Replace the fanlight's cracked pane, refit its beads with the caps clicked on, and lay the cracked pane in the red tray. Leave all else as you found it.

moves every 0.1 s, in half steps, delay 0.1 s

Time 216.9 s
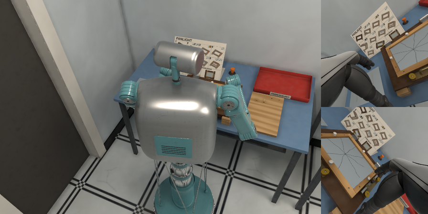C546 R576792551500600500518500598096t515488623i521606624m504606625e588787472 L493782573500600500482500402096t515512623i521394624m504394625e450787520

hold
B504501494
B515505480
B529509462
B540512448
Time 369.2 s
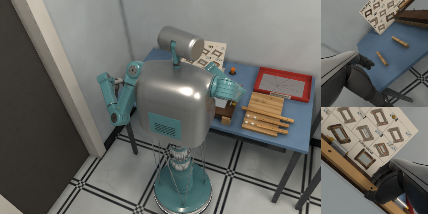C546 R564822622500600501541499591019t516529625i522562625m504563625e583769531 L400801586500600500458500409096t515512623i521394624m504394625e411779504

R500510500
R500512500
R500512500
R500512500
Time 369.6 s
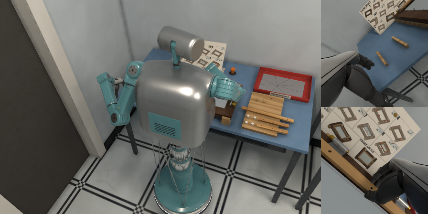C546 R564824622500600500541500591019t516529625i521562626m504563625e582770532 L400801585500600500458500409096t515512623i521394624m504394625e411779504

R500512500
R500512500
R500512500
R500510500
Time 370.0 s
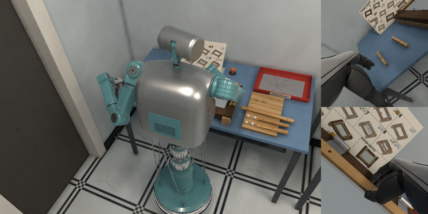C546 R564827622500600500541500591019t516529625i521562626m504563625e581770531 L400801585500600500458500409096t515512623i521394624m504394625e411779504

R502506500
hold
hold
hold
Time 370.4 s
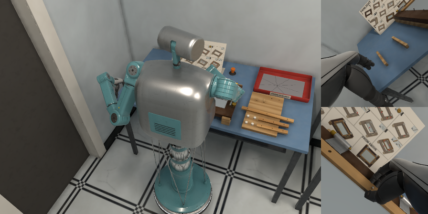C546 R564828622500600500541500591019t516529625i521562626m504563625e581771531 L400801585500600500458500409096t515512623i521394624m504394625e411779504

hold
R502500502
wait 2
Rt500512497i499493498m500496499
Rt500504499i500498499m500499499
Rt500499500i500501500m500501500
Rt500499500i500501500m500502500
Rt500499500i500502500m500502500
Rt500498500i500503500m500503500
Rt500495500i500508500m500506500
Rt500493499i500508500m500508500
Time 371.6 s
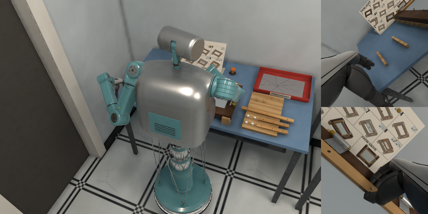C546 R565828622500600500541500591024t516525625i521565626m504565625e581770532 L400801585500600500458500409096t515512623i521394624m504394625e411779504

Rt500496499m500506500
hold
R500498500t500501500
R500486500
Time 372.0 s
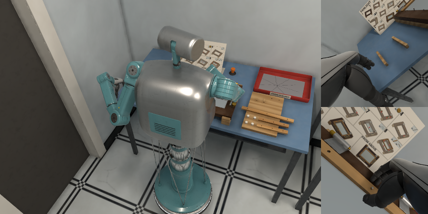C546 R565828622501600500541500591037t516520624i521572626m504573625e581770532 L400801585500600500458500409096t515512623i521394624m504394625e411779504

R500468500
R500446500
R505434492e530484499
R526442465
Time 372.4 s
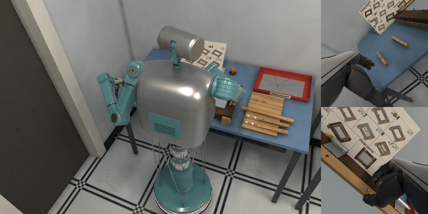C546 R565822622500600500541500591037t516521624i521573626m504573625e583769532 L400801586500600500458500409096t515512623i521394624m504394625e411779504

R547464437
R559486416
R562496410
R564500410
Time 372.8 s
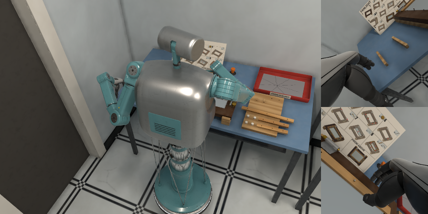C546 R572814611501600501541499591037t516521624i521573626m504573625e595769522 L400801585500600500458500409096t515512623i521394624m504394625e411779504

R564502410e564488410
R564502408
R564502408
R564502410
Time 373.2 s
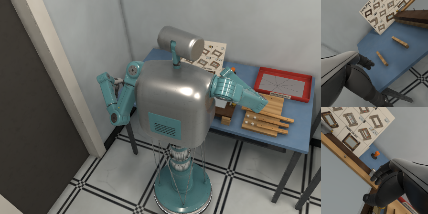C546 R586814592501600501541499591037t516521624i521573626m504573625e608768503 L400801586500600500458500409096t515512623i521394624m504394625e411779504

R564500412
R564500410
R564500410
R564500410
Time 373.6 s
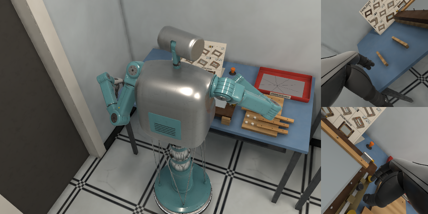C546 R599814573501600501541499591037t516521624i521573626m504573625e617760483 L400801586500600500458500409096t515512623i521394624m504394625e411779504

R564500410498502500500
R564500410
R564502410
R564502410500500502500
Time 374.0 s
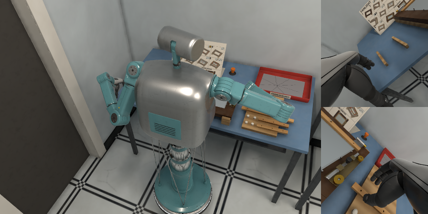C546 R612814554501600500542500591037t516521624i521573626m504573625e623743465 L400801585500600500458500409096t515512623i521394624m504394625e411779504

R564504412
R559516418
R550530429
R531540457
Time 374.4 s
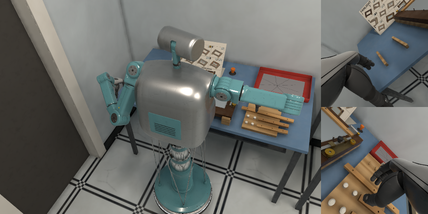C546 R625815536500600500542500591037t516521624i521573626m504573625e625723457 L400801585500600500458500409096t515512623i521394624m504394625e411779504

R512542481
R500528496
hold
hold
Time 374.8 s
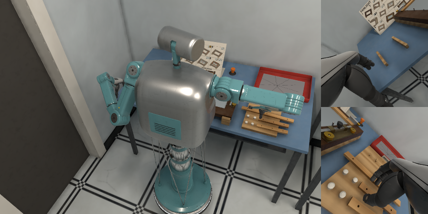C546 R629822530500600500542500591037t516521624i521573626m504573625e625723456 L400801585500600500458500409096t515512623i521394624m504394625e411779504

hold
hold
R497514492
R494530483
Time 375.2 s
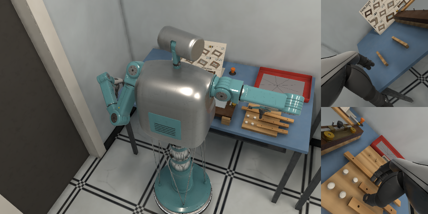C546 R629822531500600500542500591037t516521624i521573626m504573625e625724456 L400801586500600500458500409096t515512623i521394624m504394625e411779504

R489550473500498500500
R487564470
R490562479500498500500
R497552492
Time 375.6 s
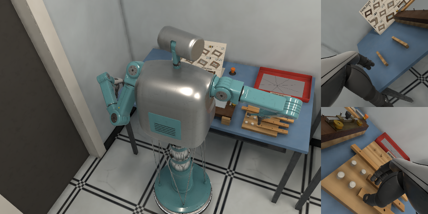C546 R627833525500600500541500591037t516521624i521573626m504573625e624729456 L400801585500600500458500409096t515512623i521394624m504394625e411779504

R500538498
R500528500
R500514500
hold
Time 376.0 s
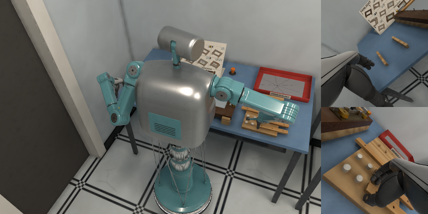C546 R627841525500600500541500591037t516521624i521573626m504573625e622737456 L400801586500600500458500409096t515512623i521394624m504394625e411779504

hold
Rt499503500i500497500m500498500
Rt499505500i500494500m500495500
hold
Rt500504500i500494500m500495500
Rt500504500i500494500m500495500
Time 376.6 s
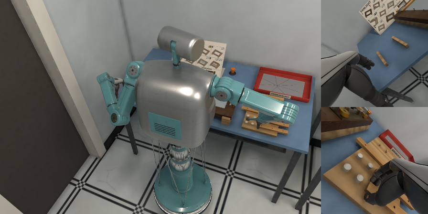C546 R627841525500600500541500591028t515525624i521568626m504569625e622737456 L400801586500600500458500409096t515512623i521394624m504394625e411779504

Rt500504500i500494500m500495500
Rt500504500i500494500m500495500
Rt500499500i500499499m500495500
Rt501505498i500495498m500499499
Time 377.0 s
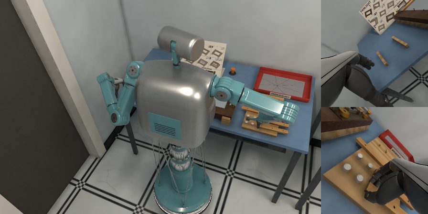C546 R627841525500600500541500591021t515527625i521563626m504564625e622737456 L400801586500600500458500409096t515512623i521394624m504394625e411779504

Rt501514496i499491497m500498498
Rt502522493i499487496m500496497
Rt502522494i499486496m500494498
hold
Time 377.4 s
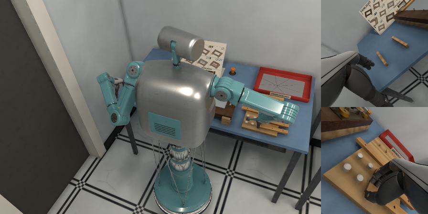C546 R627841525500600500541500591019t515528624i521562625m504563625e622737456 L400801585500600500458500409096t515512623i521394624m504394625e411779504

Ri499486495
hold
hold
R500492500498500496500
R500484500497500494500
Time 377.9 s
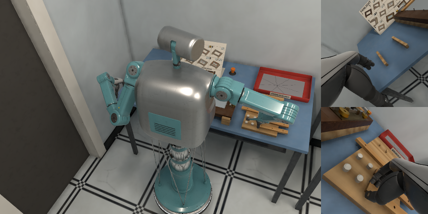C546 R626841525500600500541500591018t515529624i520562626m504563625e622737456 L400801586500600500458500409096t515512623i521394624m504394625e411779504

R500474500497500494500
R498464500499500494500
R500436500
R498410502
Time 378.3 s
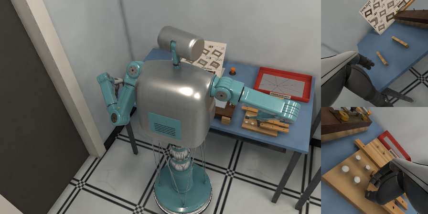C546 R627836525504600498541500591018t515529624i520562626m504563625e623733456 L400801586500600500458500409096t515512623i521394624m504394625e411779504

R491398507
R482402514498496500500e500418498 Le500500498
R478434518498482500500
R476468518500470502500
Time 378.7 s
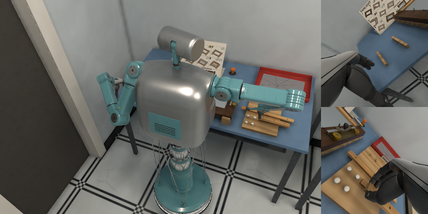C546 R625816526505600498540500592018t515529624i520562626m504563625e625715456 L400801586500600500458500409096t515512623i521394624m504394625e411779504

R472492521500462502500
R467496529500460500500
R460498532500460500500
R458498532502462500500
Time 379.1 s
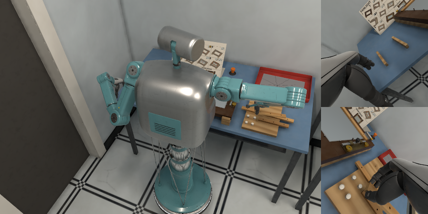C546 R619812531505600499516500599018t515529624i520562626m504563625e625714457 L400801585500600500458500409096t515512623i521394624m504394625e411779504

R458498532502462500500
R461500530500462500500
R461500530500460500500
R460498532500460500500
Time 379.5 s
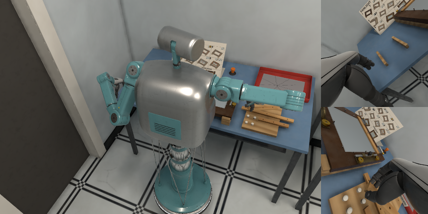C546 R610812537505600501489500599018t515529624i520562626m504563625e625720457 L400801585500600500458500409096t515512623i521394624m504394625e411779504

R460498532500460500500
R458498532500460500500
R458498532500460500500
R458498532500460500500
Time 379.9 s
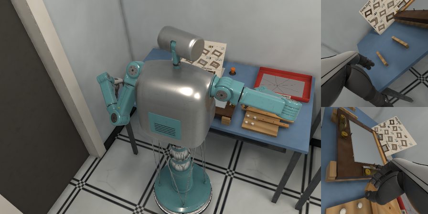C546 R602812544505600502462500592018t515529624i520562626m504563625e623734458 L400801585500600500458500409096t515512623i521394624m504394625e411779504

R458498532500460500500
R458498532500460500500
R458498532502460500500
R458498532502462500500
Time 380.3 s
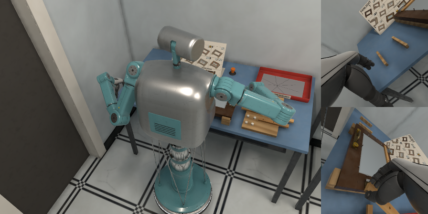C546 R593811551504600503437500578018t515529624i520562626m504563625e621747464 L400801585500600500458500409096t515512623i521394624m504394625e411779504

R461498530500462500500
R465500528500462500500
R471502523500462500500
R480506516500466498500
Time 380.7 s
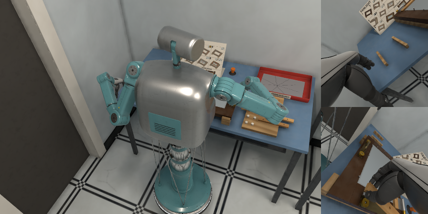C546 R585811557502600505418499557018t515529624i520562626m504563625e619756474 L400801586500600500458500409096t515512623i521394624m504394625e411779504

R480524516500478498500
R478542518t501520493m501494497
R483550512500498500500
R494546503
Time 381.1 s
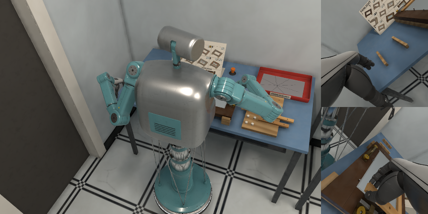C546 R580816561502600505409500542018t515529624i520562626m504563625e616762482 L400801585500600500458500409096t515512623i521394624m504394625e411779504

R500528500
hold
hold
R500500500
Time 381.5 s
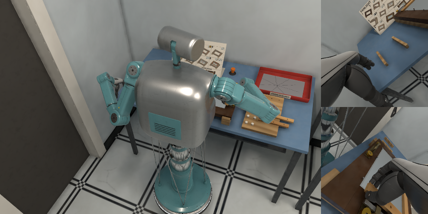C546 R580822561502600505409500542018t514529624i520562625m504563625e614764483 L400801585500600500458500409096t515512623i521394624m504394625e411779504

hold
hold
R498502500502502500500
R498504500504502500500
R500504498504502498500
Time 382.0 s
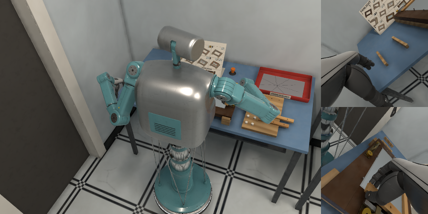C546 R579822561502600506410499543018t514529624i520562625m504563625e614764483 L400801586500600500458500409096t515512623i521394624m504394625e411779504

R500502498504500498500
R498502500504500498500
R498504500504502500500
R500504500504502500500
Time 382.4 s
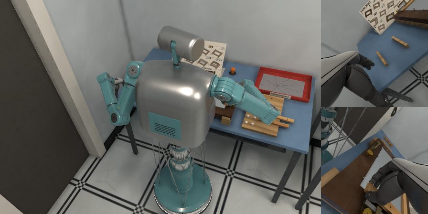C546 R579823561503600509410499543018t514529624i520562625m504563625e614764481 L400801586500600500458500409096t515512623i521394624m504394625e411779504

R500504500504502498500
R500504498504502498500
R498504498504502498500
R498502500506502501500t503520494m500494498
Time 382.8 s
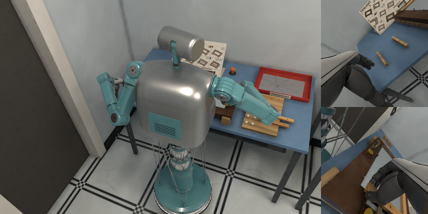C546 R579824561504599511411498545018t514529624i520562625m504563625e614765480 L400801586500600500458500409096t515512623i521394624m504394625e411779504

R498504500504500500500
R500508500
R500512500
R500512500
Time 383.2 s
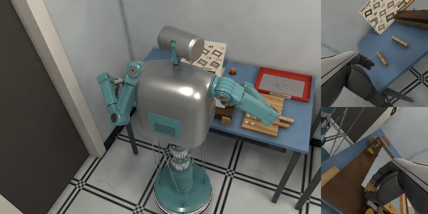C546 R579825561504599513411497545018t514529624i520562625m504563625e614765478 L400801585500600500458500409096t515512623i521394624m504394625e411779504

R500512500
R500512500
R500512500
R500510500
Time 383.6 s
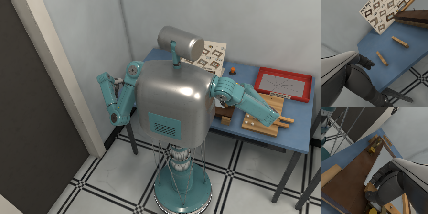C546 R579828561503599513411497545018t514528624i520562625m504563625e613766479 L400801585500600500458500409096t515512623i521394624m504394625e411779504

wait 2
Rt502516496i500490497m500496499
Rt501505499i500497499m500499499
Rt500499500i500501500m500501500
Rt500499500i500501500m500501500
Rt500498500i500502500m500502500
Rt500498500i500502500m500502500
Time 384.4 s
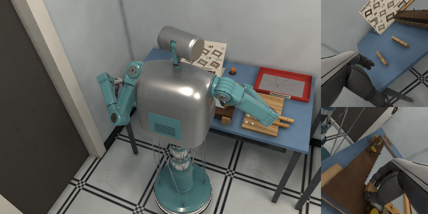C546 R579828561504599513411497545022t514527624i520564626m504565625e612766479 L400801585500600500458500409096t515512623i521394624m504394625e411779504

Rt500494500i500507500m500506500
Rt501491500i500509499m500507500
Rt501490500
Rt501492500i501503500
R500498500t501494500
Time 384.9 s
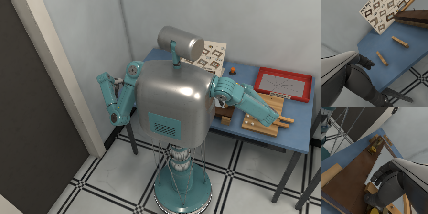C546 R579828561504599513411497545036t514521624i520572625m504572625e612766479 L400801585500600500458500409096t515512623i521394624m504394625e411779504

R500486500
R500470500500502500500t501500501
R500450500500508500500t500504501
R504438500500514502500t500505500
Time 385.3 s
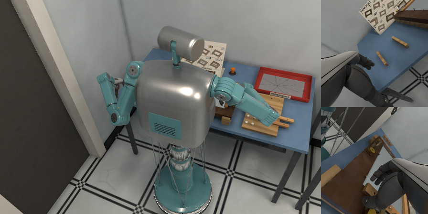C546 R579825561504599513411497545042t515515624i521573626m504572625e613765478 L400801586500600500458500409096t515512623i521394624m504394625e411779504

R516444498498524504500
R535460496498534504500
R555480490498538504500
R570492489500538504500
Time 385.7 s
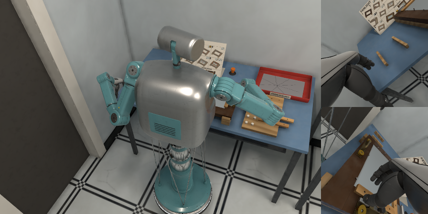C546 R583815561504599512420497559037t515520624i521573626m504572625e617760474 L400801586500600500458500409096t515512623i521394624m504394625e411779504

R578500488498538504500
R580500486498538502500
R580500486498538502500
R578500486498538502500
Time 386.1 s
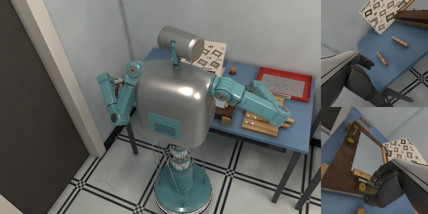C546 R598814558505599509439496579037t515520624i521573626m504572625e619753467 L400801586500600500458500409096t515512623i521394624m504394625e411779504

R578500488498538504500
R578500488500538504500
R578502488500538502500
R578502486498538502500
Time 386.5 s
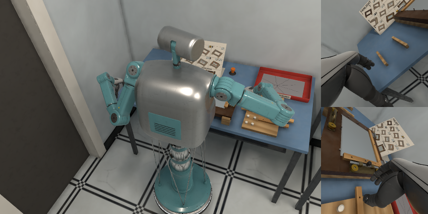C546 R614813556504600507463495593037t515520624i521573626m504572625e621747462 L400801586500600500458500409096t515512623i521394624m504394625e411779504

R580500486498540502500
R580500486498540502500
R578500488498538502500
R578500488498538504500
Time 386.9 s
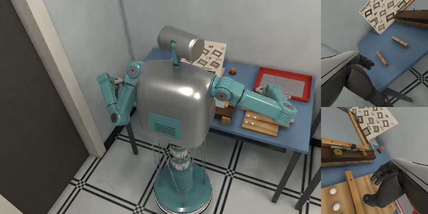C546 R631814553504600504491496600037t515520624i521573626m504572625e622743460 L400801585500600500458500409096t515512623i521394624m504394625e411779504

R578500488498538504500
R578500486498538502500
R576500488498538502500
R572502489498538502500
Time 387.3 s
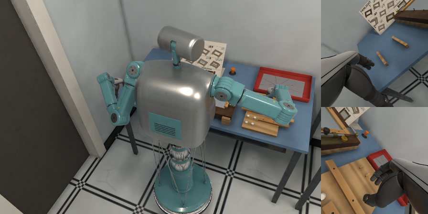C546 R647814550502600502518498598037t515520624i521573626m504572625e622742461 L400801585500600500458500409096t515512623i521394624m504394625e411779504

R561514490498532502500
R549526491500524500500
R531540493500514500500
R514544497
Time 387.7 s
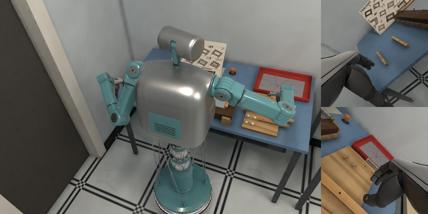C546 R660816548500600500540500592037t515520624i521573626m504572625e621746463 L400801586500600500458500409096t515512623i521394624m504394625e411779504

R504530500
hold
hold
hold
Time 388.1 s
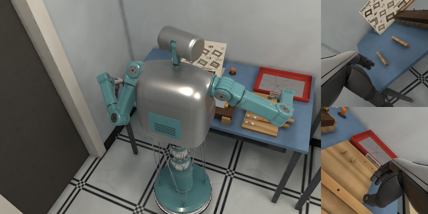C546 R661822547500600500542500591037t515520624i521573626m504572625e620751465 L400801586500600500458500409096t515512623i521394624m504394625e411779504

R497514492
R494530483500504500500
R489552475500506500500
R487562472500506500500
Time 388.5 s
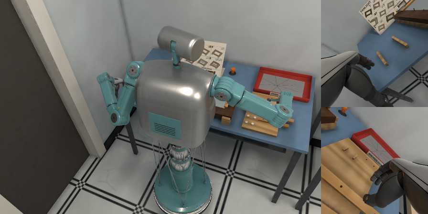C546 R661826545500600500544500590037t515520624i521573626m504572625e619751464 L400801586500600500458500409096t515512623i521394624m504394625e411779504

R488562479
R495552491500502500500
R500538500
R500526500
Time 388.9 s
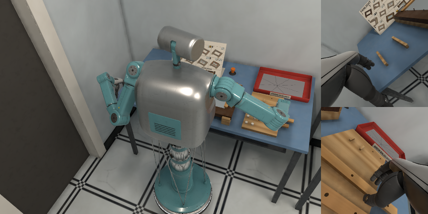C546 R659838542500600500546500589037t515520624i521573626m504572625e616757464 L400801585500600500458500409096t515512623i521394624m504394625e411779504

R500514500
hold
hold
Rt500502500i500497500m500498500
Rt500504500i500495500m500496500
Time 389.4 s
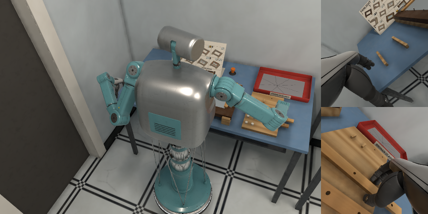C546 R659841542500600500546500589037t515520624i521573626m504572625e615759466 L400801586500600500458500409096t515512623i521394624m504394625e411779504

Ri500494500m500496500
Rt500504500i500494500m500496500
Rt500503500i500494500m500496500
Rt500503500i500494500m500496500
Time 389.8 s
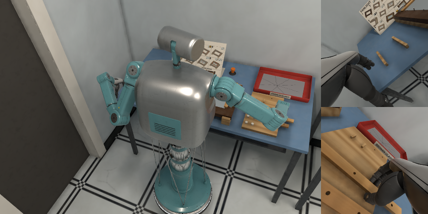C546 R659841542500600500546500589027t516525624i521566626m504568625e615759466 L400801585500600500458500409096t515512623i521394624m504394625e411779504

Rt499503500i500494500m500496500
Rt499501500i500499499m500496500
Rt500499500i500500499m500496500
Rt500499500m500496500
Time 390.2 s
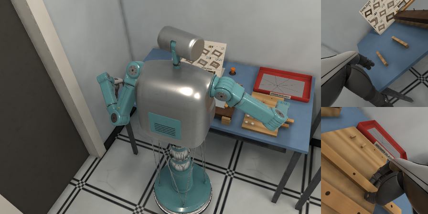C546 R659841542500600500546500589022t515526624i521562626m504563625e615759466 L400801586500600500458500409096t515512623i521394624m504394625e411779504

Rt500504500i499497500m500500499
Rt501513497i499492498m500499499
Rt501520494i499488496m500497498
Rt502521494i500488496m500494498
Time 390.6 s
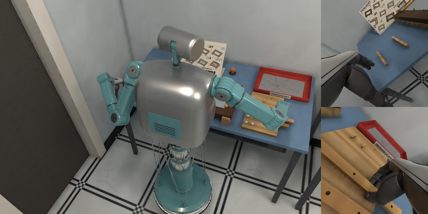C546 R659841542500600500546500589020t515527624i521561625m504562625e615759466 L400801585500600500458500409096t515512623i521394624m504394625e411779504

Ri500487496m500493498
hold
R500498500i499486495
R500492500502500504500
R502486498503500508500
